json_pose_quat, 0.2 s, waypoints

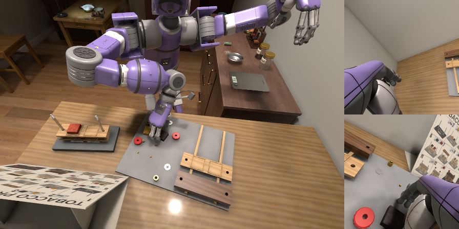R 458 -133 864, 0 0 -100, 66 -75 0, 57, tips 15 11 125, 24 82 125, 6 83 125, -10 40 66. L 419 300 1215, 0 0 -100, -100 0 0, 96, tips 15 12 123, 21 -106 124, 4 -106 125, -13 -107 122. Base. Camera 837 -228 1438, -61 22 -76, 29 96 4
{"right": {"position": [0.458, -0.133, 0.864], "rotation": [0.000, 0.936, 0.352, -0.001], "gripper": 0.057, "thumb": [0.015, 0.011, 0.125], "index": [0.024, 0.082, 0.125], "middle": [0.006, 0.083, 0.125], "ring": [-0.010, 0.040, 0.066]}, "left": {"position": [0.419, 0.300, 1.215], "rotation": [0.000, -0.708, 0.707, 0.000], "gripper": 0.096, "thumb": [0.015, 0.012, 0.123], "index": [0.021, -0.106, 0.124], "middle": [0.004, -0.106, 0.125], "ring": [-0.013, -0.107, 0.122]}, "base": [0.000, 0.000, 0.000]}

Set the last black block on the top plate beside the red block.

{"right": {"position": [0.458, -0.133, 0.862], "rotation": [0.000, 0.936, 0.353, -0.001], "gripper": 0.055, "thumb": [0.015, 0.013, 0.125], "index": [0.024, 0.080, 0.125], "middle": [0.006, 0.080, 0.125]}}
